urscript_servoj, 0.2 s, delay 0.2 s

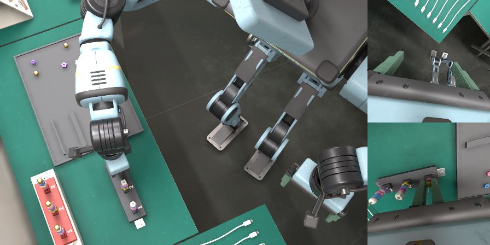R joints 132 22 -110 76 -76 77 -105, 605 -140 863, 0 0 -100, -42 -91 0, 13. L joints 7 133 40 114 128 -81 45, 426 284 1056, 0 0 -100, 0 -100 0, 110. Torso joints 352. Base. Camera 833 216 2099, -32 -22 -92, -64 76 4
servoj([2.3014, 0.3886, -1.9275, 1.3217, -1.3264, 1.3432, -1.8352]) # right
rq_move(225) # right
servoj([0.1206, 2.3153, 0.6932, 1.9977, 2.2363, -1.4188, 0.7852]) # left
rq_move(0) # left
set_torso([0.352])
set_base([0.000, 0.000, 0.0000])

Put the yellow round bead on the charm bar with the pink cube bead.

servoj([2.2982, 0.3854, -1.9348, 1.3187, -1.3244, 1.3362, -1.8366]) # right
rq_move(190) # right
servoj([0.1192, 2.3153, 0.6925, 1.9984, 2.2356, -1.4174, 0.7856]) # left
